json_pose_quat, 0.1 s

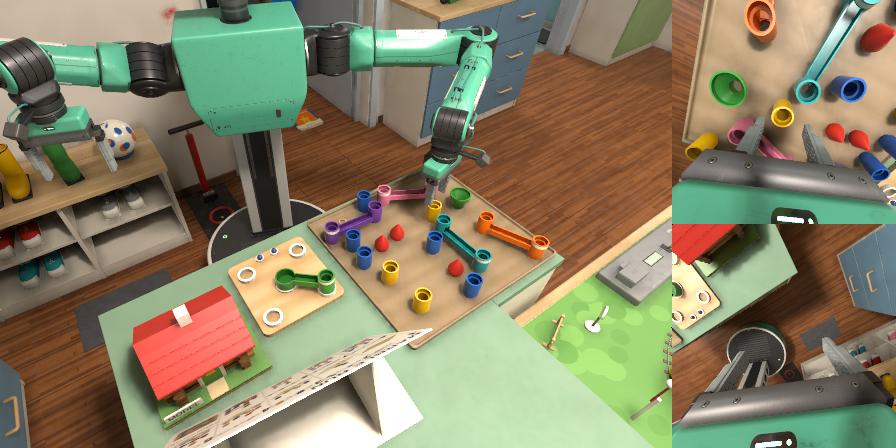R 451 -351 1071, 0 0 -100, 0 -100 0, 110. L 473 430 858, 0 0 -100, 58 -82 0, 56. Base. Camera 1192 1 1561, -68 15 -71, 23 97 -1
{"right": {"position": [0.451, -0.351, 1.071], "rotation": [0.000, -1.000, 0.000, 0.001], "gripper": 0.110}, "left": {"position": [0.473, 0.430, 0.858], "rotation": [0.002, -0.953, -0.303, 0.000], "gripper": 0.056}, "base": [0.000, 0.000, 0.000]}

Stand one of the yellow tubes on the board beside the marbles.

{"left": {"position": [0.473, 0.433, 0.826], "rotation": [0.002, -0.953, -0.303, 0.001]}}
